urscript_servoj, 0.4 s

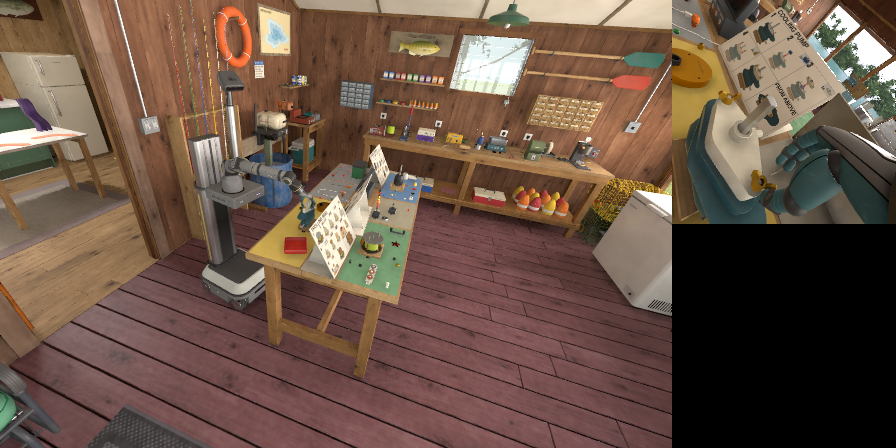R joints 33 65 63 57 -36 51 -30, 661 26 185, 0 0 -100, 78 63 0, 32, tips 13 17 105, 18 62 105, 4 63 105. Torso joints 585. Base. Camera 1502 -1217 998, -39 76 -52, 86 50 8
servoj([0.5787, 1.1266, 1.1048, 0.9888, -0.6363, 0.8878, -0.5309])
rq_move(152)
set_thumb([0.013, 0.017, 0.105])
set_index([0.018, 0.062, 0.105])
set_middle([0.004, 0.063, 0.105])
set_torso([0.585])
set_base([0.000, 0.000, 0.0000])

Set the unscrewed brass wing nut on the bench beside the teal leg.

servoj([0.6409, 1.1395, 1.1626, 1.0522, -0.6088, 0.9260, -0.6776])
rq_move(184)
set_thumb([0.013, 0.022, 0.105])
set_index([0.018, 0.057, 0.105])
set_middle([0.004, 0.059, 0.105])
set_base([0.000, 0.000, -0.0001])
